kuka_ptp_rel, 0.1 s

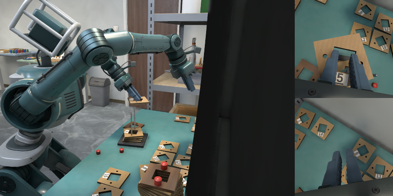R joints 132 13 -128 66 -53 59 21, 628 -74 1055, 47 17 -86, 35 -94 1, 10. L joints 135 24 -109 128 -98 65 93, 408 23 981, 63 -15 -76, -25 -97 -1, 20. Torso joints 260. Base. Camera 393 -896 1281, 6 95 -31, 100 -6 1

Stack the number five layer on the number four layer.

R: PTP_REL {A1 0.02, A2 0.09, A3 -0.01, A4 0.08, A5 0.00, A6 -0.04, A7 -0.02}
R: GRIP(9.9)
L: PTP_REL {A1 -0.07, A2 -0.94, A3 0.25, A4 0.44, A5 -0.16, A6 0.41, A7 1.66}
L: GRIP(23.1)
